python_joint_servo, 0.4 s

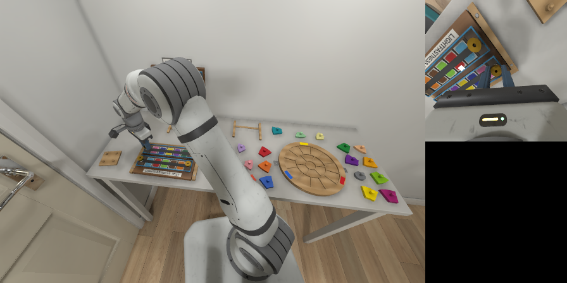R joints -39 37 90 0 53 87, 516 373 870, 1 0 -100, 74 68 1, 23. Torso joints 415. Base. Camera 1 138 1444, 65 -10 -75, -15 -99 0
arm.servo_j([-0.687, 0.638, 1.572, -0.002, 0.925, 1.517])
arm.gripper.move(0.023)
torso.move(0.415)
base.move(0.000, 0.000, 0.000)

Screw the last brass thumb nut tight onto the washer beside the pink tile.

arm.servo_j([-0.688, 0.640, 1.573, -0.005, 0.921, 2.373])
arm.gripper.move(0.014)
